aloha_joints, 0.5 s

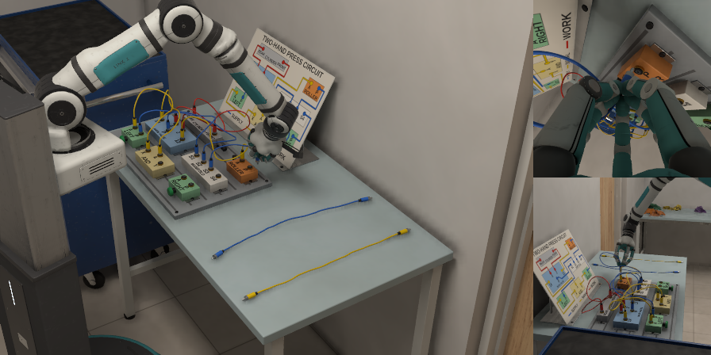R joints 28 53 92 -131 -54 -32, 614 -125 114, 21 58 -79, -85 50 15, 6, tips 0 -11 146, 9 -3 146, 6 9 146, -6 10 146, -10 -5 146. Torso joints 793. Base. Camera -770 -1561 1346, 58 59 -55, 71 -70 0
[0.495, 0.921, 1.610, -2.286, -0.935, -0.551, 0.04, 0.000, -0.011, 0.146, 0.009, -0.003, 0.146, 0.006, 0.009, 0.146, -0.006, 0.010, 0.146, -0.010, -0.005, 0.146, 0.793, 0.000, 0.000, 0.000]

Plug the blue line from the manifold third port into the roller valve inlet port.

[0.493, 0.915, 1.640, -2.258, -0.920, -0.592, 0.00, 0.000, -0.007, 0.143, 0.003, -0.001, 0.142, 0.002, 0.003, 0.142, -0.003, 0.003, 0.142, -0.003, -0.001, 0.142, 0.793, 0.000, 0.000, 0.000]
